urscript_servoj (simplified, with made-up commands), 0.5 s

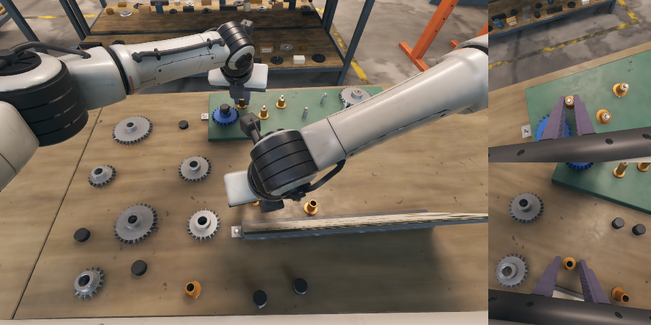R joints 98 18 -114 123 -117 70 99, 386 -28 845, 34 8 -94, 23 -97 0, 39. L joints 84 2 -96 52 65 -61 -128, 688 -3 861, 50 -6 -86, -12 -99 -1, 17. Torso joints 344. Base. Camera 143 -1 1303, 59 -1 -81, -1 -100 0
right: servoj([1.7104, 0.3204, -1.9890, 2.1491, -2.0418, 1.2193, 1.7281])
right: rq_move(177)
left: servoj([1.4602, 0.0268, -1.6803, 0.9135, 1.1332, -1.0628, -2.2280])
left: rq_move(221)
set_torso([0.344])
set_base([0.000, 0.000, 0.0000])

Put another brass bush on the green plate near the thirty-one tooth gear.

right: servoj([1.7252, 0.3278, -1.9751, 2.1534, -2.0192, 1.2248, 1.7154])
right: rq_move(254)
left: servoj([1.4590, 0.0263, -1.6802, 0.9119, 1.1343, -1.0625, -2.2297])
left: rq_move(195)
set_base([0.000, 0.000, -0.0002])
